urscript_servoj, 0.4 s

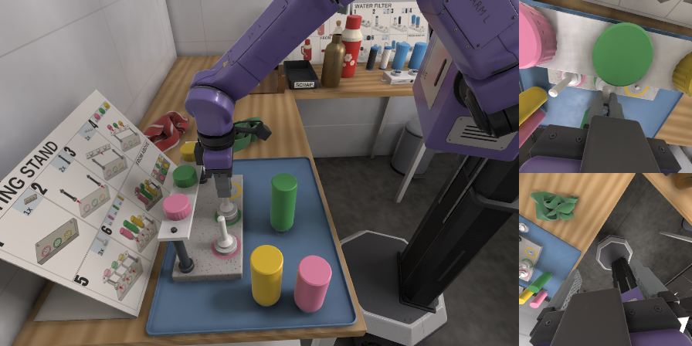R joints 154 34 59 105 105 110 -135, 394 -117 380, 0 0 -100, -41 -91 0, 94. L joints 139 6 -15 93 22 -54 16, 528 367 121, 0 0 -100, 36 -93 0, 13. Torso joints 743. Camera 317 741 529, 25 -71 -66, -95 -32 -1
servoj([2.6943, 0.5897, 1.0359, 1.8312, 1.8411, 1.9220, -2.3593]) # right
rq_move(0) # right
servoj([2.4324, 0.0973, -0.2540, 1.6236, 0.3781, -0.9481, 0.2712]) # left
rq_move(220) # left
set_torso([0.743])

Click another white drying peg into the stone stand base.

servoj([2.6865, 0.5792, 1.0349, 1.8188, 1.8412, 1.9216, -2.3630]) # right
servoj([2.3686, 0.1111, -0.2445, 1.6028, 0.3696, -0.8980, 0.2517]) # left
rq_move(255) # left
